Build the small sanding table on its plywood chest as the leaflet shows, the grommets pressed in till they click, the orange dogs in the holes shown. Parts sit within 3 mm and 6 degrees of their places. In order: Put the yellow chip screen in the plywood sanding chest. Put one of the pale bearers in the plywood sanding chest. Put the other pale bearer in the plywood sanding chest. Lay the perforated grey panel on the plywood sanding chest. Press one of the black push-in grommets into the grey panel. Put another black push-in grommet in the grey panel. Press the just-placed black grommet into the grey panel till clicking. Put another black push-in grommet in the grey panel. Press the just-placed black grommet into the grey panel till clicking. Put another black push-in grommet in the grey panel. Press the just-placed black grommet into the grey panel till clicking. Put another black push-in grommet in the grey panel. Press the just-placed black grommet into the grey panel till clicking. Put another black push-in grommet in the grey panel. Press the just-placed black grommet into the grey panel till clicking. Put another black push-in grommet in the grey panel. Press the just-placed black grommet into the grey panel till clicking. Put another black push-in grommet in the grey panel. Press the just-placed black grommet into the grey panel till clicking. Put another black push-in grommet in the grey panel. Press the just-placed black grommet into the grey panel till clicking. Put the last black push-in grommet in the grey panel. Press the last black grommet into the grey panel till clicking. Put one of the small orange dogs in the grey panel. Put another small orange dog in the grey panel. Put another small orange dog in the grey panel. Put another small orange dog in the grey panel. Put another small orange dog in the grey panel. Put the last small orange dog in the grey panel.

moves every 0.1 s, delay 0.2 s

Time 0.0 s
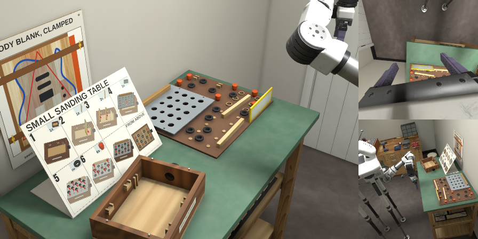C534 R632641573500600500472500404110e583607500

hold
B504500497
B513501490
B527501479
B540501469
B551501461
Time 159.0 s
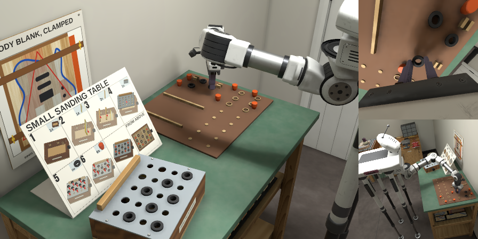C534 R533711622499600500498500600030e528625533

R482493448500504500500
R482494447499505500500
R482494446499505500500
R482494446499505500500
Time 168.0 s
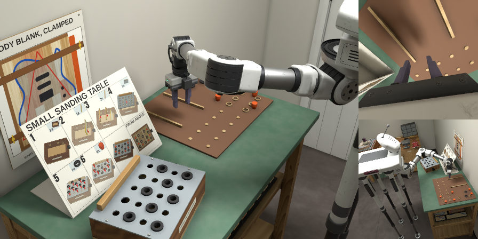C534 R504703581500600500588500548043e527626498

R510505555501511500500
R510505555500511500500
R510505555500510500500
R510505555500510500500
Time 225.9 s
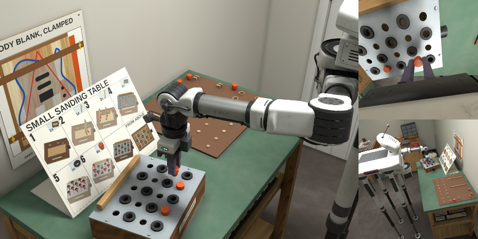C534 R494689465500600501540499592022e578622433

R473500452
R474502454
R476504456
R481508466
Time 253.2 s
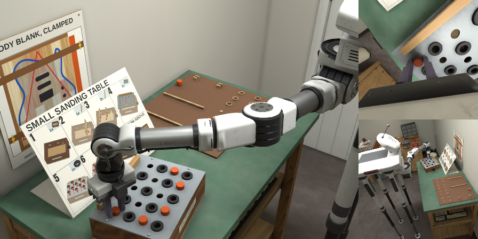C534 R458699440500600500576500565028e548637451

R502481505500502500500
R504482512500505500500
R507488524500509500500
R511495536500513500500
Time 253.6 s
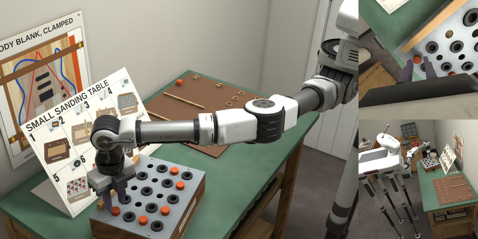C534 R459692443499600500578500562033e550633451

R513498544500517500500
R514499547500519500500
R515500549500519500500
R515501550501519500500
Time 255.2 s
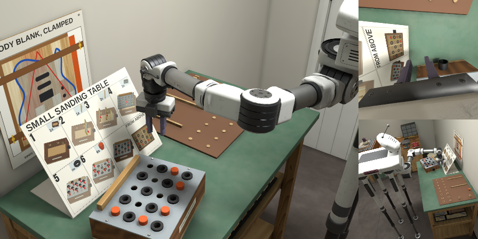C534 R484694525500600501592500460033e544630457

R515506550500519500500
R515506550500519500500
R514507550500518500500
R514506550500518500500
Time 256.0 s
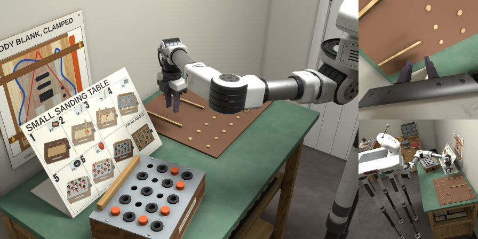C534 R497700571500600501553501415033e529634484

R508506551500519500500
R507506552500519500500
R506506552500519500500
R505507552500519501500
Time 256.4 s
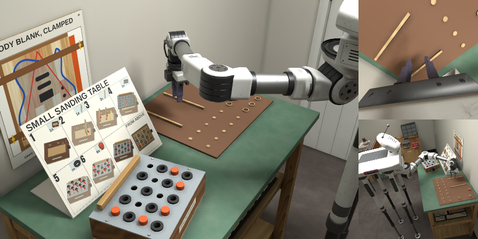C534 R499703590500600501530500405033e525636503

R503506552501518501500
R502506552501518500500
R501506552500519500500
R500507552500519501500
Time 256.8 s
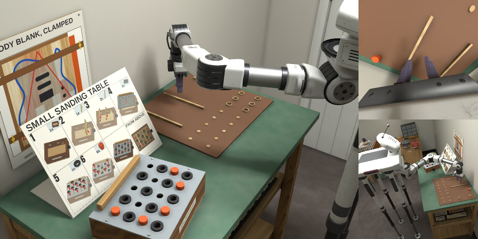C534 R501706612500600501503501400033e525639525

R500506551501519501500
R500506549501518500500
R499506541501515500500
R499506530500511501500
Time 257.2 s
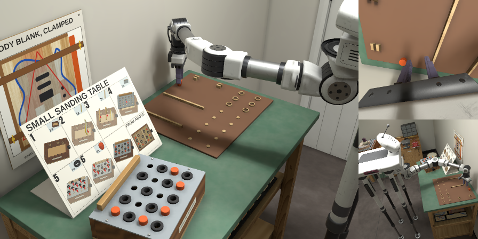C534 R501708634501600501475501403033e531643549

R499505517500506501500
R500505507
hold
hold
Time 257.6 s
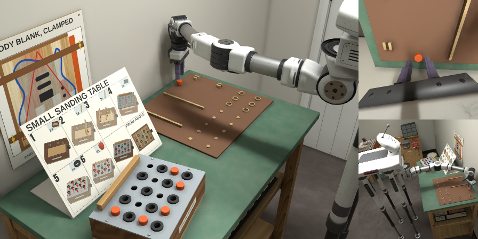C534 R501711643500600500465500406033e537645561

hold
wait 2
R499506499
R499512499
R499515499499500499500
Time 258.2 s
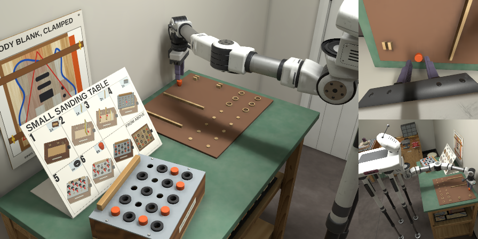C534 R500711643500600501465501406033e537645560

R500513500
R500509500
hold
hold
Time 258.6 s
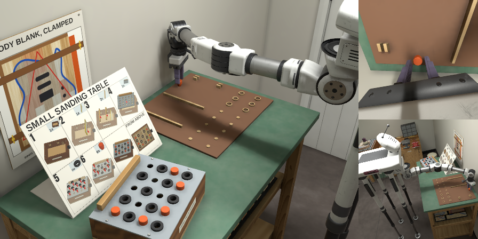C534 R500717643501600500465500406033e538648562

R500499500500500500467
hold
hold
hold
hold
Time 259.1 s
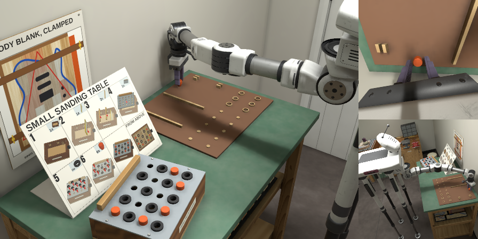C534 R500717643501600500465500406023e538648562

hold
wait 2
R500494500
R500489498
R500487488500499500500
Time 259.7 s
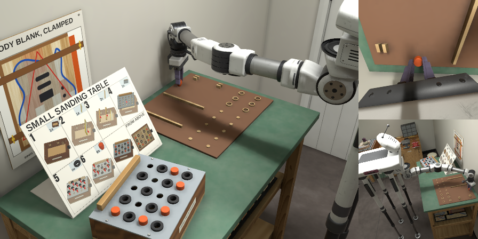C534 R500715643501600500465500406022e538648561

R499489476500498500500
R497490462500497500500
R496491453500497500500
R496492448500497500500
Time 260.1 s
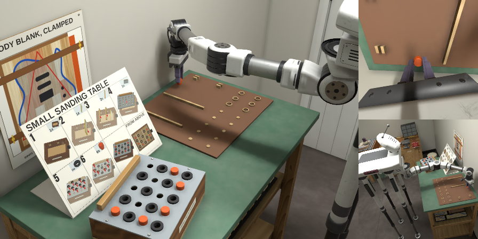C534 R500711633500600500467500406022e531644549

R496492446500497500500
R496492446500496499500
R495492446499496499500
R494492446499496499500e497498449
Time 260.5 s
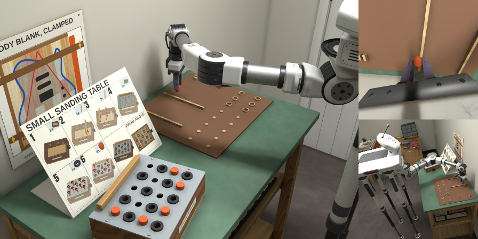C534 R498708611500600501472501404022e524640524

R493492446500496500500e500497449
R492493446500496500500
R491492447500497500500
R491492447499497499500
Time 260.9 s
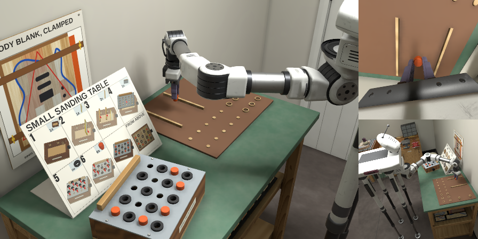C534 R496704588500600501478501403022e525638502

R491492447499496499500
R490492447500496500500
R490492447500496500500
R490492448500497500500
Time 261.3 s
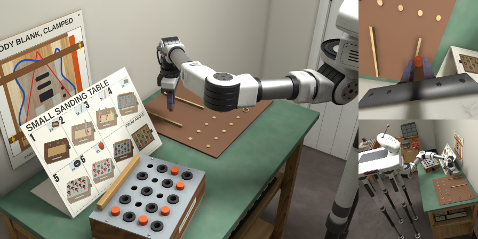C534 R491700562500600501484501401022e529636483

R491493448499497500500
R490493447499496500500
R490492447500496500500
R491492447500496500500
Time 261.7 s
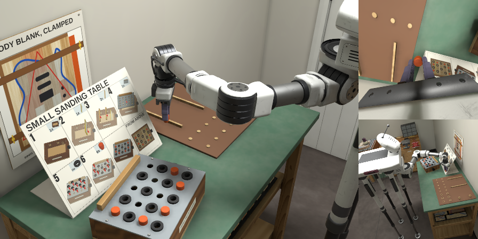C534 R487697540500600500489500401022e537633467

R491492448500496500500
R490492448500497500500
R490492448500497500500
R491493447499496500500
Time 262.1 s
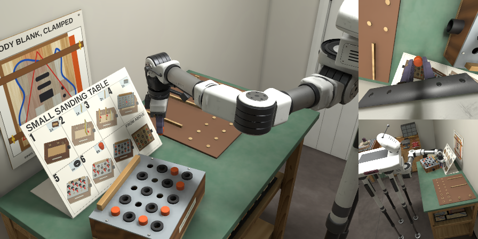C534 R484694520499600501493501400022e547632454

R491494447499496500500
R491496449500496500500
R491498453500497500500
R493502465500498500500
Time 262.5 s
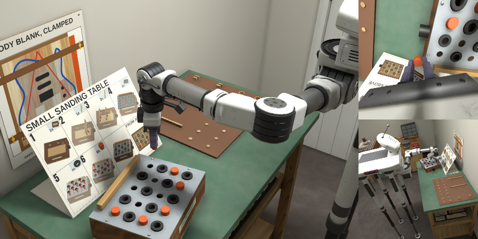C534 R480692498499600501499501400022e555631446

R496506477499498500500
R498507489
R499506497
hold
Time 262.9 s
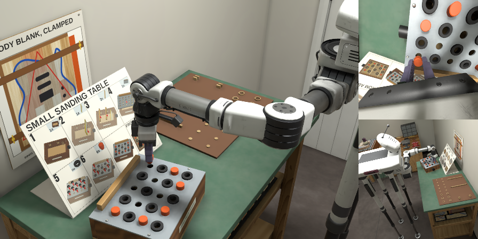C534 R478693486500600500502500400022e558632443

hold
hold
R500500500
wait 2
R501503501
R502506501
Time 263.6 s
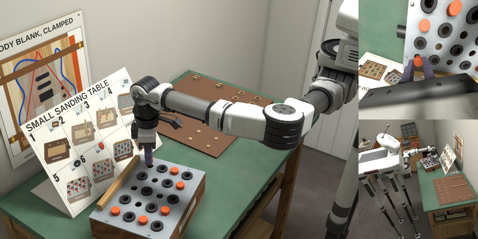C534 R478694487499600500502500400022e558633443

R501508501
R500508500
R500508500
R500507500
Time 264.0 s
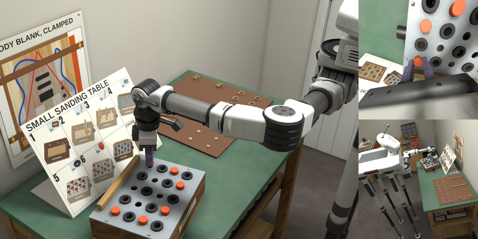C534 R478697487500600500502500400022e558634443

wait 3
R500501500500500500510
R500501500500500500506
hold
hold
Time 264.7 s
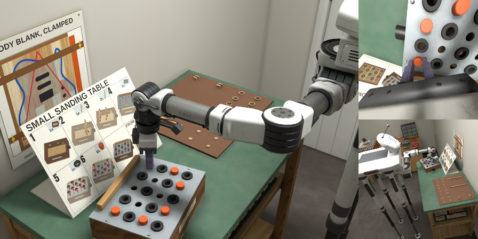C534 R478699487499600500502500400022e558635443

hold
hold
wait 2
R500493500
R500484499500500500540
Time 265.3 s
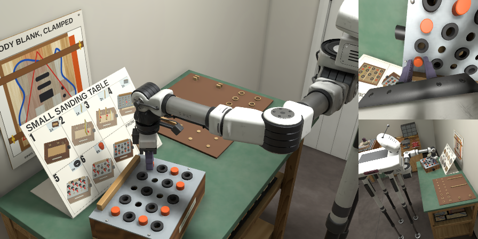C534 R478699487499600500502500400028e558635443

R499471496500500500540
R498462492500500500540
R497459484500500500540
R496460476501500500540
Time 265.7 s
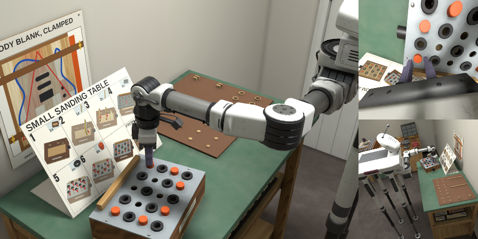C534 R478690486499600500502500400029e558630443

R495462472501500500529
R495466473
R496475480
R498484487
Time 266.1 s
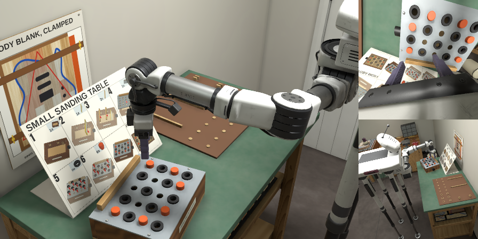C534 R476673476499600501502501400080e561623443

R499492494
hold
hold
hold
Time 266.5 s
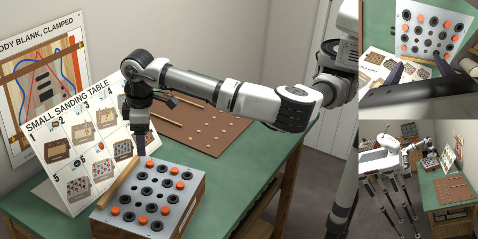C534 R475667471499600501502501400080e561621443

hold
hold
hold
hold
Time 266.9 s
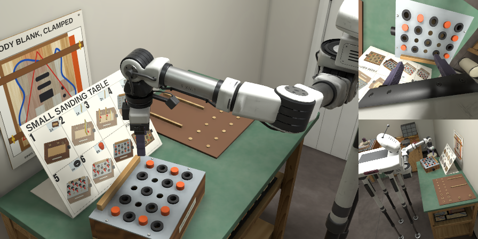C534 R475667471499600501502501400080e561621443

hold
hold
hold
hold
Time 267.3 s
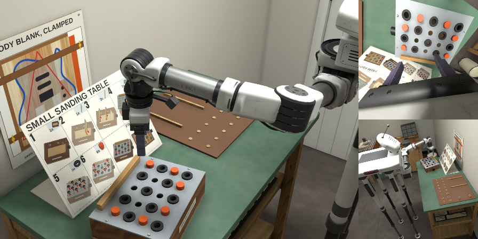C534 R475667471499600501502501400080e561621443

done
